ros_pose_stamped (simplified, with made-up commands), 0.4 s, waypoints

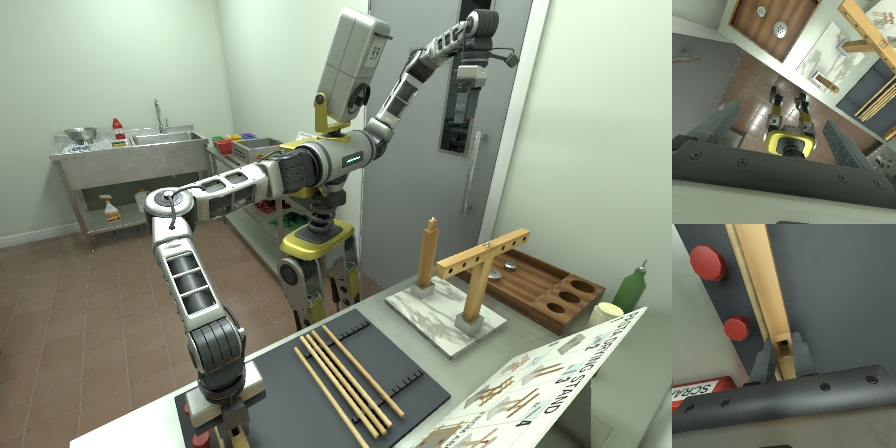R 272 -617 41, -1 0 -100, 34 94 0, 21. L 381 135 500, 0 0 -100, 0 -100 0, 110. Base. Camera 604 -780 602, -52 73 -44, 81 58 0
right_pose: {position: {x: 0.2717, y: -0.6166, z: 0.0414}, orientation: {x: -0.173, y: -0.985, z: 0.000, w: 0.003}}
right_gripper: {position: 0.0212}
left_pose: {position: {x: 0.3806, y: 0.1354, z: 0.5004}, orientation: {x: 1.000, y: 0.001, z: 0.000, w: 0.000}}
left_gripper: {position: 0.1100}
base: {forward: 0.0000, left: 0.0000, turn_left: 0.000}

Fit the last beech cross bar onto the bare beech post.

right_pose: {position: {x: 0.2758, y: -0.5745, z: 0.1016}, orientation: {x: -0.092, y: -0.996, z: -0.004, w: 0.001}}
right_gripper: {position: 0.0002}
left_pose: {position: {x: 0.3802, y: 0.1358, z: 0.5005}, orientation: {x: 1.000, y: 0.000, z: 0.001, w: 0.000}}
